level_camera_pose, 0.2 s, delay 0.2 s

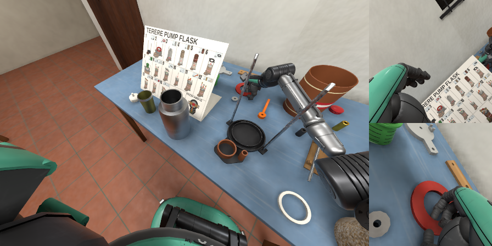R 290 454 483, 0 100 0, 7 0 100, 7, tips 17 30 106, 18 61 107, 7 44 73, -10 40 65, -21 39 59. L -246 -22 348, 29 93 22, -75 36 -55, 96, tips 15 12 123, 21 -106 124, 4 -106 125, -13 -107 122, -28 -104 102. Base. Head 19 41. Camera 449, -6 81 58, 100 8 0
R573614371500600500507500600007t500500500i500500500m500500500r500500500l500500500 L439495337529593522425536445096t500500500i500500500m500500500r500500500l500500500 B500500500 E500500

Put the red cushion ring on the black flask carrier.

R573613371500600500507500600000t501504499i501495499m500500496r500500496l500500497
